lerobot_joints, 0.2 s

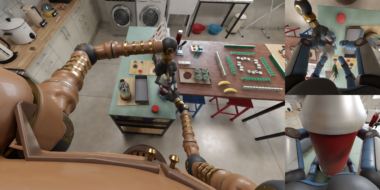R joints 20 5 -30 69 102 -33 28, 752 -3 89, 74 66 -15, 39 -60 -70, 145, tips 0 -85 179, 78 4 179, 5 81 179, -81 -4 179. L joints 31 71 -89 106 69 -91 46, 637 18 324, 5 -6 -100, -88 47 -8, 68, tips 0 44 179, 44 0 179, 0 -44 178, -44 0 179. Torso joints 552. Base. Head 16 59. Camera 101 19 980, 49 14 -86, 28 -96 0
{"right_j1.pos": 20.2, "right_j2.pos": 5.4, "right_j3.pos": -30.3, "right_j4.pos": 69.2, "right_j5.pos": 102.3, "right_j6.pos": -32.8, "right_j7.pos": 28.1, "right_grip.pos": 74, "right_thumb_x.pos": 0.0, "right_thumb_y.pos": -84.5, "right_thumb_z.pos": 178.9, "right_index_x.pos": 77.9, "right_index_y.pos": 3.9, "right_index_z.pos": 179.0, "right_middle_x.pos": 5.0, "right_middle_y.pos": 80.5, "right_middle_z.pos": 178.9, "right_ring_x.pos": -80.5, "right_ring_y.pos": -4.2, "right_ring_z.pos": 178.9, "left_j1.pos": 30.7, "left_j2.pos": 70.6, "left_j3.pos": -89.5, "left_j4.pos": 105.6, "left_j5.pos": 69.2, "left_j6.pos": -91.2, "left_j7.pos": 45.6, "left_grip.pos": 35, "left_thumb_x.pos": 0.0, "left_thumb_y.pos": 44.1, "left_thumb_z.pos": 178.9, "left_index_x.pos": 44.2, "left_index_y.pos": 0.2, "left_index_z.pos": 178.8, "left_middle_x.pos": 0.3, "left_middle_y.pos": -43.7, "left_middle_z.pos": 178.4, "left_ring_x.pos": -44.1, "left_ring_y.pos": -0.1, "left_ring_z.pos": 178.9, "t1.pos": 551.9, "forward.pos": 0.0, "left.pos": 0.0, "turn_left.pos": 0.0, "pan.pos": 16.4, "tilt.pos": 59.4}

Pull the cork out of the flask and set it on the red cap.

{"right_j1.pos": 20.1, "right_j2.pos": 5.4, "right_j3.pos": -30.2, "right_j4.pos": 68.9, "right_j5.pos": 103.6, "right_j6.pos": -32.9, "right_j7.pos": 26.7, "right_grip.pos": 67, "right_thumb_x.pos": 2.0, "right_thumb_y.pos": -68.4, "right_thumb_z.pos": 179.8, "right_index_x.pos": 52.0, "right_index_y.pos": -15.1, "right_index_z.pos": 176.0, "right_middle_x.pos": -14.8, "right_middle_y.pos": 53.5, "right_middle_z.pos": 175.9, "right_ring_x.pos": -53.5, "right_ring_y.pos": 14.9, "right_ring_z.pos": 175.9, "left_j1.pos": 25.9, "left_j2.pos": 73.2, "left_j3.pos": -88.2, "left_j4.pos": 94.9, "left_j5.pos": 72.5, "left_j6.pos": -90.1, "left_j7.pos": 33.4, "left_grip.pos": 35, "left_thumb_x.pos": 0.0, "left_thumb_y.pos": 44.3, "left_thumb_z.pos": 178.9, "left_index_x.pos": 44.2, "left_index_y.pos": 0.2, "left_index_z.pos": 178.9, "left_middle_x.pos": 0.3, "left_middle_y.pos": -44.1, "left_middle_z.pos": 178.5, "left_ring_x.pos": -44.6, "left_ring_y.pos": 0.0, "left_ring_z.pos": 178.8, "t1.pos": 551.5, "forward.pos": -0.1, "left.pos": 0.1, "turn_left.pos": 0.0, "pan.pos": 16.4, "tilt.pos": 59.4}
